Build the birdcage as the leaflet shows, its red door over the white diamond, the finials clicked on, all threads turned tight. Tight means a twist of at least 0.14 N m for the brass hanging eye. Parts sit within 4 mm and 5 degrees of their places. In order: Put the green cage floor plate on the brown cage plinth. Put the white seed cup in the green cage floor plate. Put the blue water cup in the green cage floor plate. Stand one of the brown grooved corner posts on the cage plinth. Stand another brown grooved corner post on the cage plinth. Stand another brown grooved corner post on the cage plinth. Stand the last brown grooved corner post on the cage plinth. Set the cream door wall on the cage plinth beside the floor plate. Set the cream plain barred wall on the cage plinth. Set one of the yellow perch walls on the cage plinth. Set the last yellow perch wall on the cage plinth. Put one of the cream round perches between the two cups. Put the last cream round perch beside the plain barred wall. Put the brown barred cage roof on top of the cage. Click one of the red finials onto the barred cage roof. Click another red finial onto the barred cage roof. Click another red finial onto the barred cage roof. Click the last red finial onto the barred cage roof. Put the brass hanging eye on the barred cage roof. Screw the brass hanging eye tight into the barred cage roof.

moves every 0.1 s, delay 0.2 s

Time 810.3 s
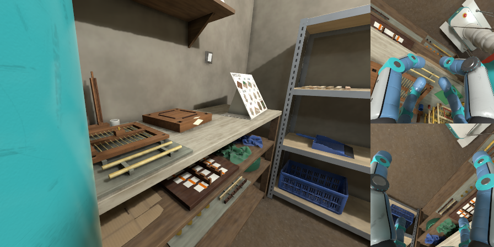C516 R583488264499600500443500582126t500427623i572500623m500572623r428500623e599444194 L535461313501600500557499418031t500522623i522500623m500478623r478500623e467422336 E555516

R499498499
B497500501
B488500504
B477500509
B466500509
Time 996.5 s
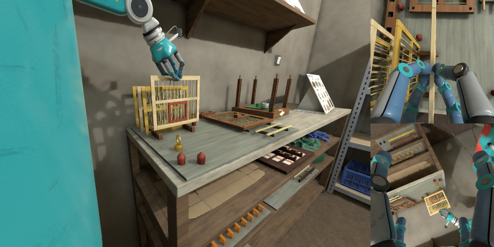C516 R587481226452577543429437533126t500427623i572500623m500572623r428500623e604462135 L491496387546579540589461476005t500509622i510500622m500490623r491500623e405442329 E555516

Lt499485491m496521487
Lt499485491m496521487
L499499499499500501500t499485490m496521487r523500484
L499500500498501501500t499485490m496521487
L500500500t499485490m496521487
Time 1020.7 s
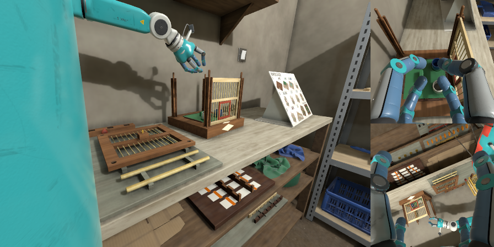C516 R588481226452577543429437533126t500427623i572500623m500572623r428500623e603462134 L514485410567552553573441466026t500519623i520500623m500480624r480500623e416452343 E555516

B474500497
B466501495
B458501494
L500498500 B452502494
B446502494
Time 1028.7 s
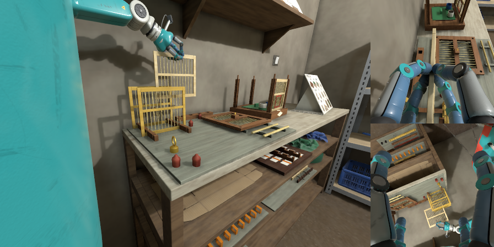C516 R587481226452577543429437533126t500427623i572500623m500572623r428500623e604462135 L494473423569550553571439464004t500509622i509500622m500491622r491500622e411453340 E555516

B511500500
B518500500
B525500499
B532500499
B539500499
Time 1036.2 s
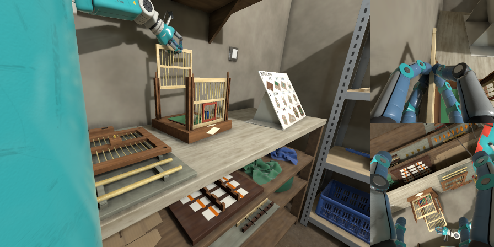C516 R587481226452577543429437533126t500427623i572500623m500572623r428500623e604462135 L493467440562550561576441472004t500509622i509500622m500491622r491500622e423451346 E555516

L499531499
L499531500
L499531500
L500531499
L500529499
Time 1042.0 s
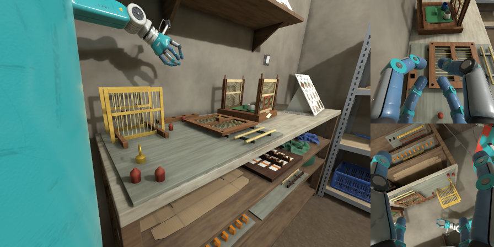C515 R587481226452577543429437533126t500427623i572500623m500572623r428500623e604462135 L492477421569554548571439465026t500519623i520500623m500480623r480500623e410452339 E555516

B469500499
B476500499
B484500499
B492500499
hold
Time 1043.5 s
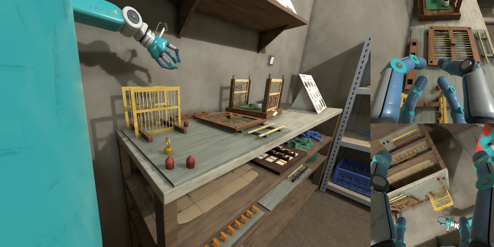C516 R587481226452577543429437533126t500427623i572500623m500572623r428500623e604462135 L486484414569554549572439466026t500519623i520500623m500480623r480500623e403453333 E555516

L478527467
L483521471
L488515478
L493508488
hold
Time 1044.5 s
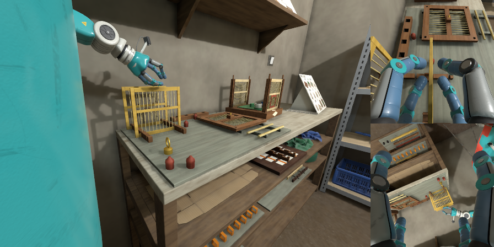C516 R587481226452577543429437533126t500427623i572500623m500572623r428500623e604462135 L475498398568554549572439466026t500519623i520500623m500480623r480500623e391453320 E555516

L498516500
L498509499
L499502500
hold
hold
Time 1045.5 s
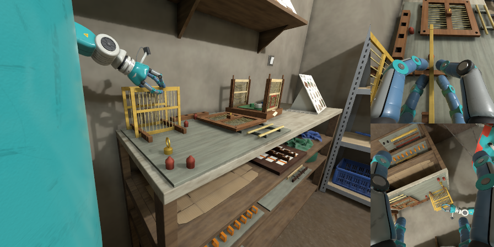C516 R587481226452577543429437533126t500427623i572500623m500572623r428500623e604462135 L475506398569554548571439466016t500515623i516500623m500485624r483500623e391455321 E555516

Lt500495500i495500500m500506500r505500500
Lt500499500i494500500m500502499r505500500
Lt500500499i499500499r506500499
Lt500487493i484500490m500519489r515500491
Lt500477484i471500477m500532476r528500478
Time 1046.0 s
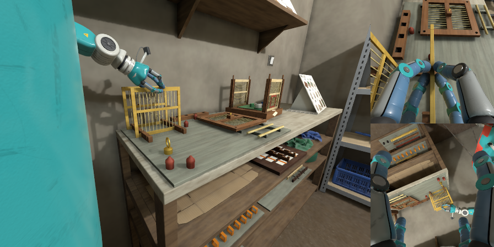C516 R587481226452577543429437533126t500427623i572500623m500572623r428500623e604462135 L475506398569554548571439466010t500512624i512500624m500488625r488500624e391455321 E555516

L500497499t500471478i463500466m500540464r536500466
L500490499m500538465r534500468e498502498
L500481499
L499477500i465500468
L500480501499500500500
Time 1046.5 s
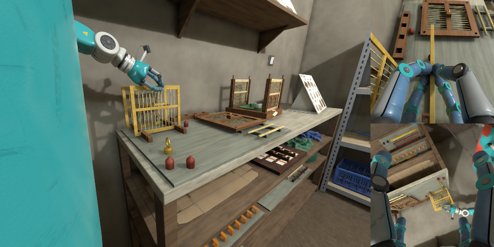C516 R587481226452577543429437533126t500427623i572500623m500572623r428500623e604462134 L475502398569554548571439466004t500509622i510500622m500491623r491500622e391455320 E555516

L507484510
L514489520
L520490530
L524488536
L526485537501500500500
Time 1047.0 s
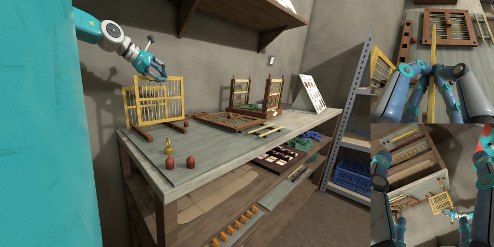C516 R587481226452577543429437533126t500427623i572500623m500572623r428500623e604462135 L480495406569555547571438467004t500508622i510500622m500491623r491500622e396454327 E555516

L527484536
L529481533
L531477529
L533473525
L533472522
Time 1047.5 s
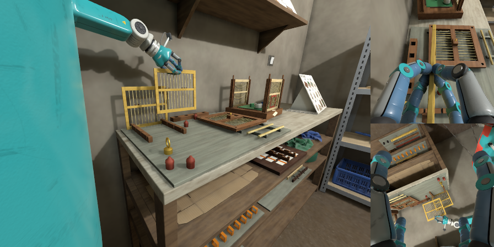C516 R587481226452577543429437533126t500427623i572500623m500572623r428500623e604462134 L494487423569555547571439466004t500508622i510500622m500491623r491500622e410453340 E555516

L530471519501496500500
L527470518501492500500
L520472514500491500500e529490507
L514478510500492500500
L506487505501495500500
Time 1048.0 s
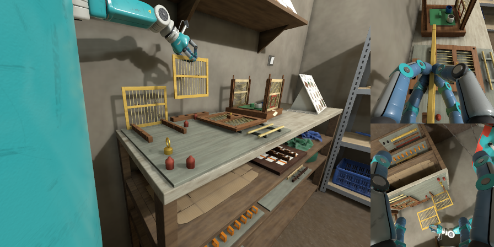C516 R587481226452577543429437533126t500427623i572500623m500572623r428500623e604462134 L512471435565555553574438473004t500508622i510500622m500491623r491500622e433450350 E555516

hold
hold
hold
hold
hold
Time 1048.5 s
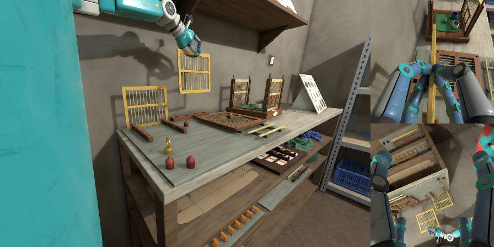C516 R587481226452577543429437533126t500427623i572500623m500572623r428500623e604462135 L513468437562554556575439476004t500508622i510500622m500491623r491500622e436449350 E555516

hold
L500499499
hold
L499499499
hold
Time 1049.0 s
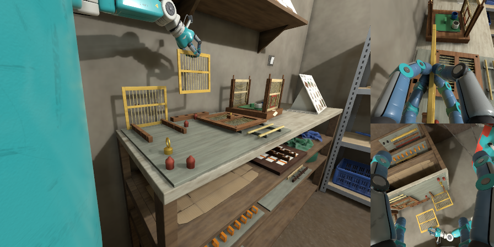C516 R587481226452577543429437533126t500427623i572500623m500572623r428500623e604462135 L514468437562554556575439476004t500508622i510500622m500491623r491500622e436449350 E555516

hold
B501500500
B505500500
B512500500
B519500500
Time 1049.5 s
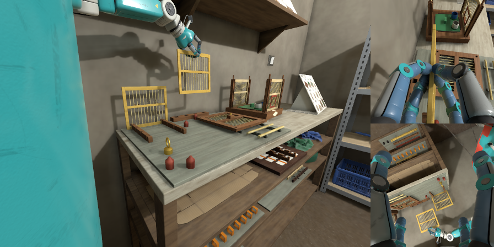C515 R587481226452577543429437533126t500427623i572500623m500572623r428500623e604462135 L513468437562554556575439476004t500508622i510500622m500491623r491500622e436449350 E555516

B526500501
Lt501474480i465500467m501537466r533500470 B532500501
B537500502
Lm501537466 B543500503
Lt501474480m501537466 B549500504
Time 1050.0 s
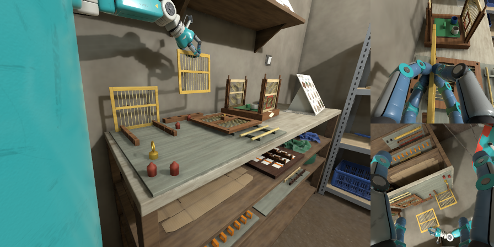C516 R587481226452577543429437533126t500427623i572500623m500572623r428500623e604462135 L513468437562554556575439476004t500508622i510500622m500491623r491500622e436449350 E555516

Lt501474480m501537466 B554501504
Lt501474480m501537466 B558501505
Lt501474480m501537466 B562501503
Lt501474480m501537466 B565501501
Lt501474480m502537466 B568501501
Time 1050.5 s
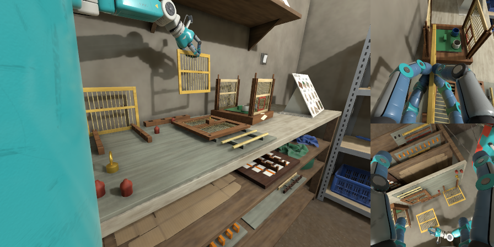C516 R587481226452577543429437533126t500427623i572500623m500572623r428500623e604462134 L513468437562554556575439476004t500508622i510500622m500491623r491500622e435449350 E555516

Lt501474480m502537466 B570501501
Lt501474480m502537466 B571501501
Lt501474480m502537466 B572501501
Lt501474480m502537466 B573501500
Lt501474480m502537466 B572501500
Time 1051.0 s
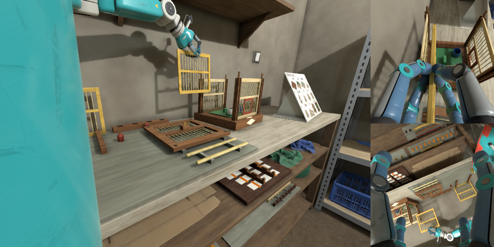C516 R587481226452577543429437533126t500427623i572500623m500572623r428500623e604462134 L513468437562554556575439476004t500508622i510500622m500491623r491500622e435449350 E555516

Lt501474480m502537466 B570501500
Lt501474480m502537466 B569501500
Lt501474480m502537466 B567501500
Lt501474480m502537466 B564501500
Lt501474480m502537466 B560501499
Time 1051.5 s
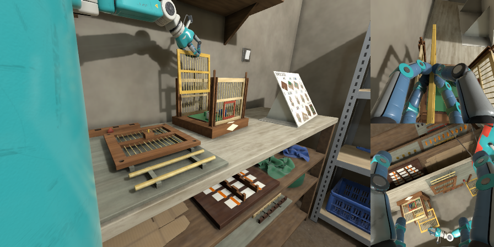C516 R587481226452577543429437533126t500427623i572500623m500572623r428500623e604462134 L513468437562554556575439476004t500508622i510500622m500491623r491500622e435449350 E555516

Lt501474480m502537466 B556501498
Lt501474480m502537466 B552501498
Lt501474480m502537466 B547501498
Lt501474480m502537466 B541501497
Lt501474480m502537466 B535501495
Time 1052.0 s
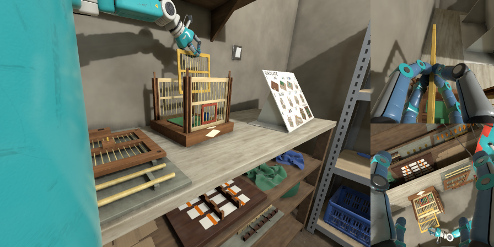C516 R587481226452577543430437533126t500427623i572500623m500572623r428500623e603462134 L513469437562554556575439476004t500508622i510500622m500491623r491500622e435449350 E555516

Lt501474480m502537466 B529501494
Lt501474480m502537466 B523501494
L499498499t501474480m502537466 B517501494
Lt501474480m502537466 B509501494
Lt501474480m502537466
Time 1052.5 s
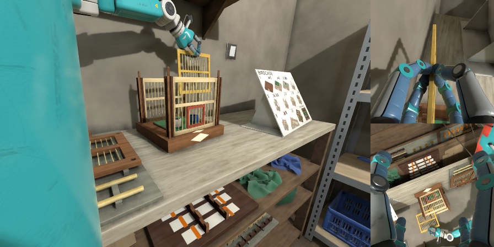C516 R587481226452577543430437533126t500427623i572500623m500572623r428500623e604462134 L513469437562554556575439476004t500508622i510500622m500491623r491500622e435449350 E555516

L497497498500500500500t501474480m502537466
Lt501474480m502537466
Lt501474480m502537466
Lt501474480m502537466
Lt501474480i464500467m502537466
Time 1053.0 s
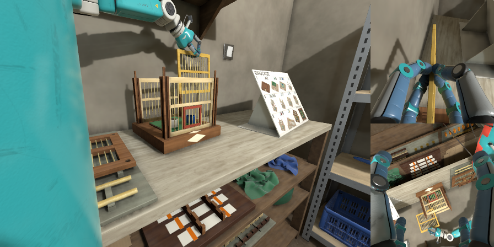C516 R587481226452577543429437533126t500427623i572500623m500572623r428500623e604462134 L513469437562554556575439476004t500508622i510500622m500491623r491500622e436449350 E555516

Lt501474480m502537466
Lt501474480m502537466
Lt501474480m502537466
Lt501474480m502537466
L499497498500499500500t501474480i464500466m502537466
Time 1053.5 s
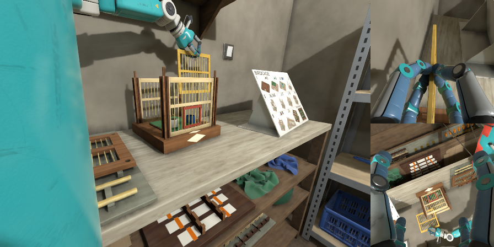C516 R588481226452577543429437533126t500427623i572500623m500572623r428500623e604462134 L513469437562555556575439476004t500508622i509500622m500491623r491500622e436449350 E555516

L499495495500494500500t501474480m502537466
L500492491500489500500t501474480m502537466
L500489487500485501500t501474480m502537465
L499487485500483501500t501474480m502537465
L499486485500482500500t501474480m502537465
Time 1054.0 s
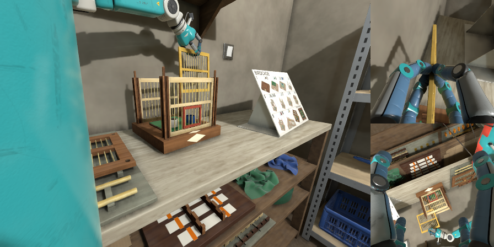C516 R587481226452577543429437533126t500427623i572500623m500572623r428500623e604462135 L513466433553555565579439487004t500508622i509500622m500491623r491500622e434446349 E555516

L499486486500481500500t501474480m502537465
L500486486500481501500t501474480m502537465
L499486486500481501500t501475480m502537465
L497487486500481500500t501475480m503537465
L496488487500482500500t501475480m503537465
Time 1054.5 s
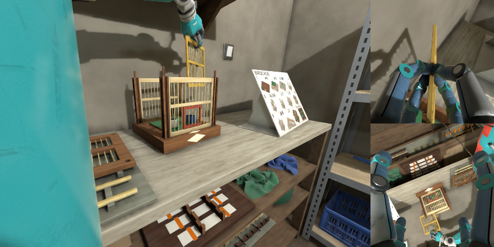C516 R587481226452577543429437533126t500427623i572500623m500572623r428500623e604462135 L513459426527555579579440515004t500508622i509500622m500491623r491500622e436442348 E555516

L495489488500482501500t501475480m503537465
L495489488500482501500t501475480m503537465e517488497
L494489488500482500500t501475480m503537465
L493489488500481500500t501475480m503537465
L492490489500481501500t501475480m503537465
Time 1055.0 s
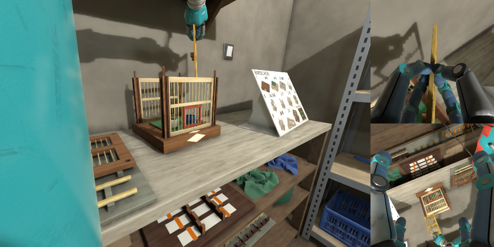C516 R587481226452577543429437533126t500427623i572500623m500572623r428500623e604462135 L510453420499555583569440540004t500508622i509500622m500491623r491500622e444437347 E555516

L493490489501482501500t501475480m503537465
L493490490501482501500t501475480m503537465
L493491491500482501500t501475480m503537465
L494494493500482501500t501475481m503537466
L496497495500482502500t501475481m503537465
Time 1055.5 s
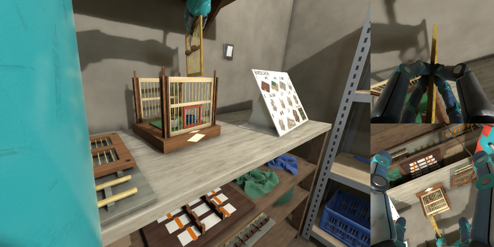C516 R587481226452577543429437533126t500427623i572500623m500572623r428500623e604462135 L505449414470554578552440561004t500508622i509500622m500491623r491500622e455433345 E555516

L497499497499482502500t501475481m503537465
L498499498499483502500t501475481m503537466
L498500499500487502500t501475481m503537466
L498500499500491502500t501475481m503537466
L498499500500495501500t501475481m503537466
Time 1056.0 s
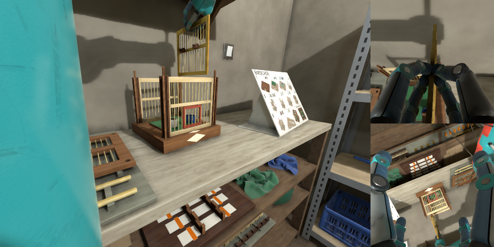C516 R587481226452577543429437533126t500427623i572500623m500572623r428500623e604462135 L503449412446553565533443575004t500508622i509500622m500491623r491500622e470434344 E555516

Lt501475481m503537466
L499498499t501475481m503537466
Lt501475481m503537466
L500498500t501475481m503537466
L503498502t501475481m503537466
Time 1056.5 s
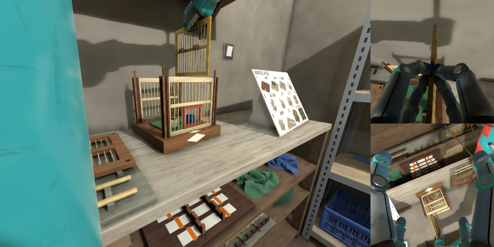C516 R587481226452577543429437533126t500427623i572500623m500572623r428500623e604462135 L503449412442553562530443576004t500508622i509500622m500491623r491500622e472434343 E555516

L507499503500499500500t501475481m503537466
L509499504t501475481m503537466
L509498505500500501500t501475481m503537466
L508498505t501475481m503537465r532499471
L507499504501500501500t501475481m503537465
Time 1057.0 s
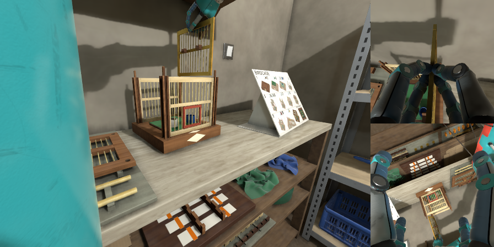C516 R587481226452577543429437533126t500427623i572500623m500572623r428500623e604462135 L507449415441553561529443577004t500508622i509500622m500491623r491500622e479436342 E555516

L504500502t501475481m503537465
L500502501t501475481m503537465
L498502500t501475481m503537465
L499502499t501475481m503537465
L500500498t501475481m503537465
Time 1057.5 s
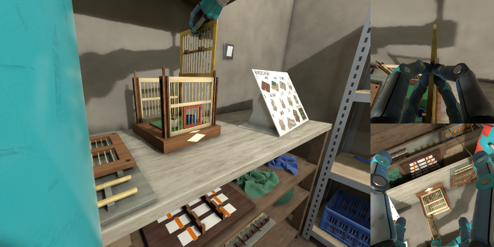C516 R587481226452577543429437533126t500427623i572500623m500572623r428500623e604462134 L509450416441552562530443576004t500508622i509500622m500491623r491500622e483437342 E555516

L500499498t501475481m503537465
L500498498t501475481m503537465
L499499498t501475481m503537465r532499471
L499501500499500499500t501475481m503537465r532499471
L497502502t501475481m503537465r532499471
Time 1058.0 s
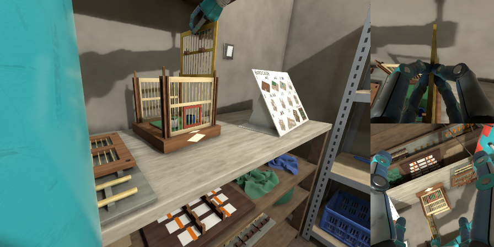C516 R587481226452577543429437533126t500427623i572500623m500572623r428500623e604462135 L509451415441552562530443576004t500508622i509500622m500491623r491500622e482437342 E555516

L497503502499500499500t501475481i464499465m503537465r532499471
L497503501499500499500t501475481i464499465m503537465r532499471
L498505501499500499500t501475481i464499465m503537465r532499471
L498507500t501475481i464499465m503537465r532499471
L499509500t501475481i464499465m503537465r532499471
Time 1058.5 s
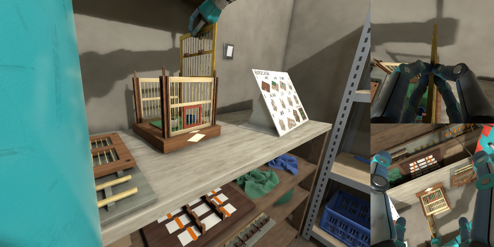C516 R587481226452577543429437533126t500427623i572500623m500572623r428500623e604462135 L508454416442554561529444578004t500508622i509500622m500491623r491500622e481438343 E555516

L499508500t501475481i464499465m503537465r532499471
Lt501475481i464499465m503537465r532499471
L500500499t501475481i464499465m503537465r532499471
Lt501475481i464499465m503537465r532499471
L499498499t501475481i464499465m503537465r532499471
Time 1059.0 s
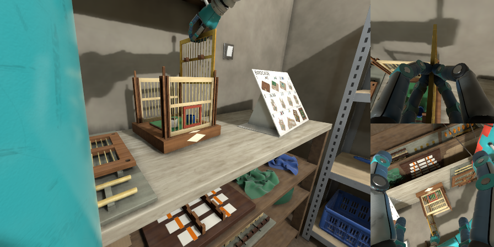C516 R587481226452577543429437533126t500427623i572500623m500572623r428500623e604462134 L508457417442554561529444578004t500508622i509500622m500491623r491500622e480439344 E555516

L499502499t501475481i464499465m503537465r532499471
L499514499t501475481i464499465m503537465r532499471
L499526500t501475481i464499465m503537465r532499471
L499532500t501475481i464499465m503537465r532499471
L499533499t501475481i464499465m503537465r532499471
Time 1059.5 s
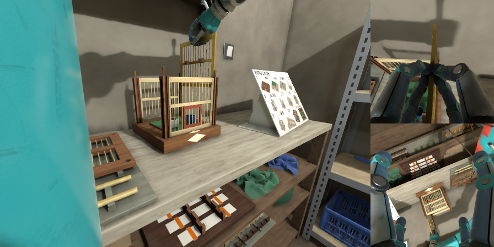C516 R587481226452577543429437533126t500427623i572500623m500572623r428500623e604462135 L508462417442554561529444578004t500508622i509500622m500491623r491500622e479440345 E555516

L499533499t501475481i464499465m503537465r532499471
L499533499t502475482i464499465m503537465r532499471
L499534500t502475482i464499465m503537465r532499471
L499533500t502475481i464499465m503537465r532499471
L499531499t502475481i464499465m503537465r532499471e501511504
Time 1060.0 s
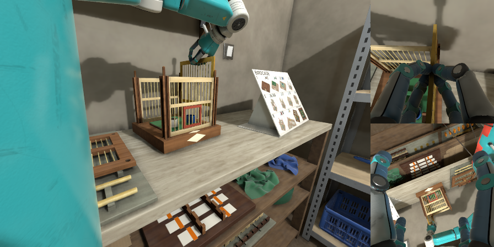C516 R587481226452577543429437533126t500427623i572500623m500572623r428500623e604462134 L508483417442554561529444578004t500508622i509500622m500491623r491500622e476448349 E555516

L499528499t502475481i464499465m503537465r532499471e501508502
L499522499t502475481i464499465m503537465r532499471
L499515499t502475481i464499465m503537465r532499471
L500506499t502475481i464499465m503537465r532499471
Lt502475481i464499465m503537465r532499471
